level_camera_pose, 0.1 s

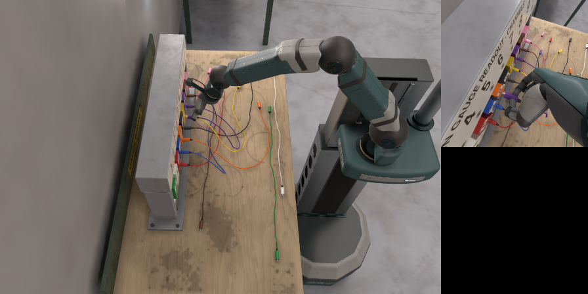R -99 1085 813, -46 74 -50, 5 58 81, 2, tips 18 34 106, 19 57 108, 7 45 62. Base. Camera 1340, 0 84 54, 100 0 0
R475771453454574450505558581002t500500500i500500500m500500500 B500500500

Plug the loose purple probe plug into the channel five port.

R474771454456575450506558581000t500504498i501495497
